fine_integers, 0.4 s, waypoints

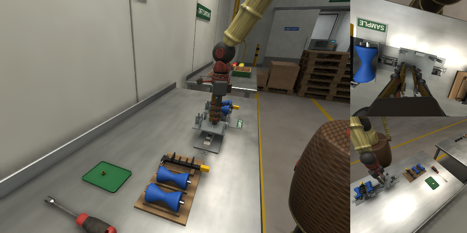R 524 112 79, -1 -1 -100, -64 77 0, 18. Base. Camera 155 702 411, 65 -62 -44, -68 -74 3
52411,11171,7852,10576,-29500,72,1808,0,0,0

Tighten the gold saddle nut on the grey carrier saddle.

52286,11080,7877,22274,-22127,-39,1811,-9,2,1
